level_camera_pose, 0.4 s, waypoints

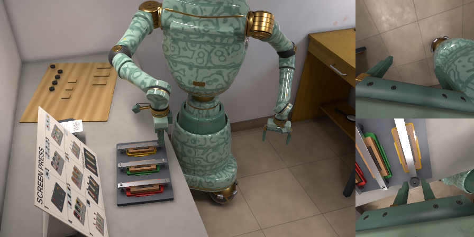R -65 875 1002, 0 100 0, -14 0 99, 33. L 512 1217 1379, 0 100 -1, -97 0 24, 110. Base. Camera 1744, 0 61 79, 100 0 0
R484719501500600500486500599033 L628804595500600499403500524110 B500500500

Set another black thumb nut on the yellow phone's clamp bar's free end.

R459714527499600500479500598033
